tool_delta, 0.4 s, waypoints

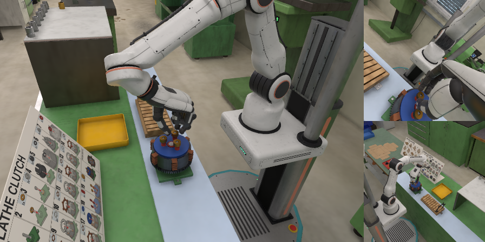R -8 515 664, 6 100 3, 88 -7 46, 21, tips 23 47 175, 35 87 178, 8 91 178, -14 60 80, -32 59 72. Base. Camera 1498, 2 59 81, 100 -4 0

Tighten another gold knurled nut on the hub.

R496501497499509393504t499497501i499502500m500498500r501496508l502496506 B500500500
